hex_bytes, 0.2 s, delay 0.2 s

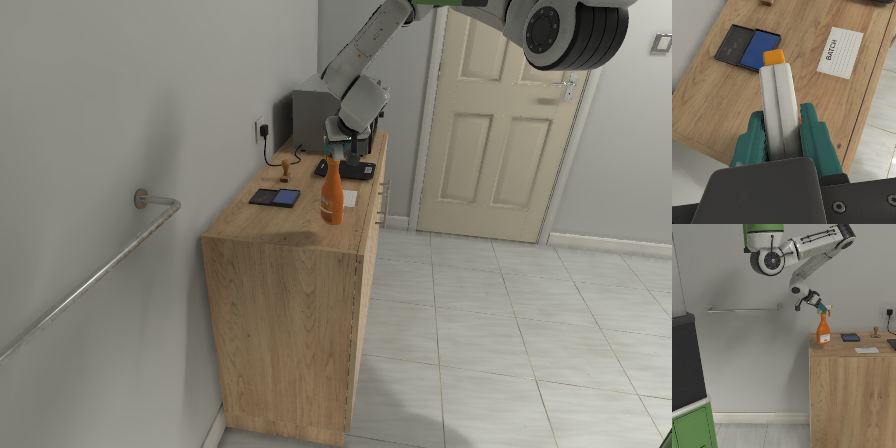R 8 328 1014, -27 67 70, 93 0 36, 28. Camera 584, 2 47 88, 100 -4 0

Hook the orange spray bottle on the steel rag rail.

7116156C58E07FE732FF0
